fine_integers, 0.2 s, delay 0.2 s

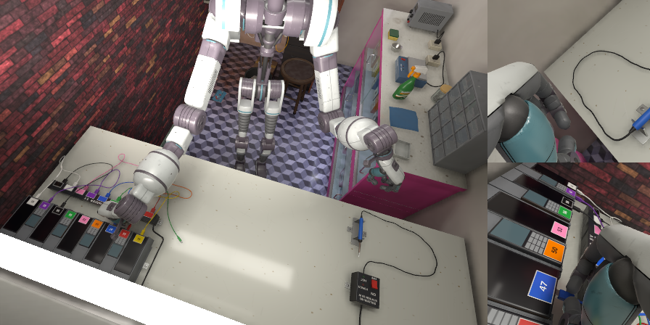R 790 -615 58, 5 -10 -99, -39 -92 7, 0, tips 23 44 133, 27 71 136, 9 56 78. L 620 483 201, 0 1 -100, -50 -87 -1, 3, tips 24 -41 133, 27 -75 135, 9 -55 93. Base. Camera 1072 -109 1102, -50 2 -86, -4 100 5
79005,-61497,5832,29915,-6011,1031,0,2324,4387,13274,2700,7060,13571,869,5619,7840,62022,48325,20107,-30258,8086,39,277,2432,-4147,13288,2681,-7459,13536,884,-5469,9281,0,0,0

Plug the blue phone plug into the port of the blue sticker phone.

79512,-61561,5832,29909,-6005,1046,0,2749,5890,12664,3028,5461,12672,872,5622,7832,62090,48306,20064,-30260,8087,52,264,2434,-4195,13363,2662,-7478,13590,883,-5467,9357,6,-21,-1
